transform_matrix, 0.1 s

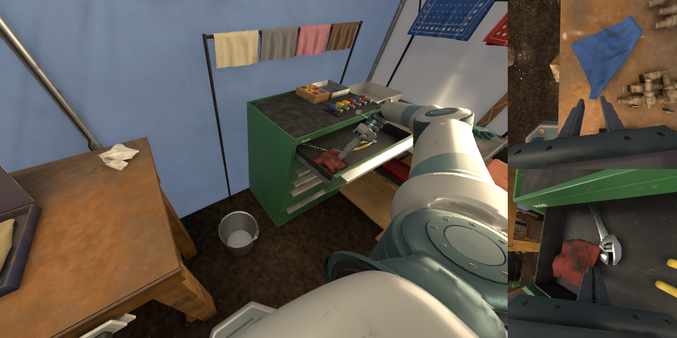R 470 -735 25, 9 53 -84, 5 -85 -53, 3. L 480 736 171, 0 14 -99, 98 18 2, 38. Base. Head -30 45. Camera 125 -41 587, 61 -35 -71, -50 -87 0
right matrix: 0.995 0.054 0.089 0.470 -0.002 -0.845 0.534 -0.735 0.104 -0.531 -0.841 0.025; gripper: 0.003
left matrix: -0.179 0.984 -0.003 0.480 0.974 0.177 0.142 0.736 0.140 0.022 -0.990 0.171; gripper: 0.038
base: 0.000 0.000 0.000
head: -0.523 0.784

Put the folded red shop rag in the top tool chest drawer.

right matrix: 0.994 0.049 0.099 0.468 -0.003 -0.883 0.469 -0.754 0.110 -0.467 -0.877 0.030; gripper: 0.000
left matrix: -0.179 0.984 -0.003 0.480 0.974 0.177 0.141 0.736 0.139 0.022 -0.990 0.171
head: -0.522 0.784
